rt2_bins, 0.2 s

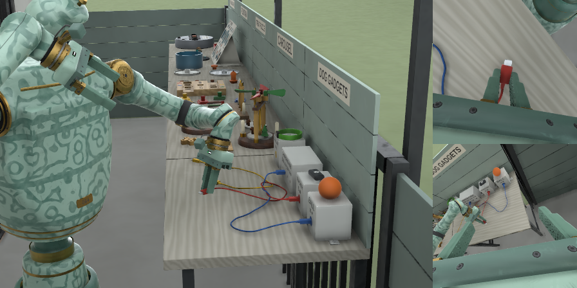R 384 -116 441, 51 60 -61, 55 -78 -31, 110. L 357 294 61, -12 -27 -95, -93 37 2, 17. Camera 1237 -1051 712, -51 81 -31, 85 53 -2

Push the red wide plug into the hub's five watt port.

0 128 128 128 128 128 128 0 129 139 136 129 128 158 255
